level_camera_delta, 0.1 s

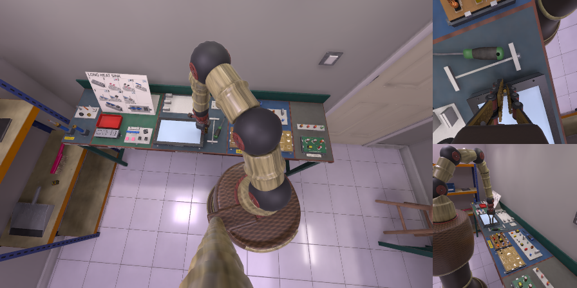R -80 1015 477, 0 100 0, -35 0 -93, 7. Base. Camera 1054, 0 93 36, 100 0 0

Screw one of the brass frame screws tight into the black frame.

R498500499499529500515
